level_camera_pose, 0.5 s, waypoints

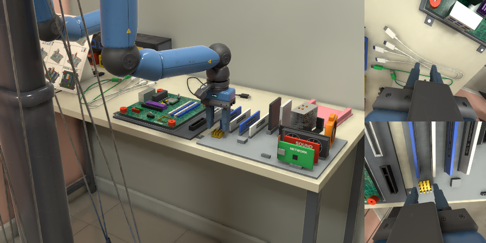R 95 623 1329, 0 100 0, 87 0 -49, 41. L -243 579 1738, 0 100 0, -36 0 -93, 29. Base. Camera 1489, -1 42 91, 100 3 0
R524656582500600500587500451041 L439645684500600500464500407029 B500500500

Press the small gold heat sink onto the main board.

R524660582500600500587500450041
